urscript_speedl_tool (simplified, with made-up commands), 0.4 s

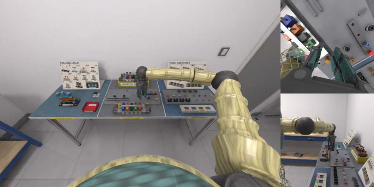R 13 566 599, -1 100 1, 82 0 57, 35. Head -10 42. Camera 677, 0 67 74, 100 0 0

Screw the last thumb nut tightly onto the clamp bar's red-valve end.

speedl(in_tool([-0.055, 0.164, 0.007, 0.01, -0.01, -1.67]), a=5)
rq_move(176)
set_head([0.00, 0.00])
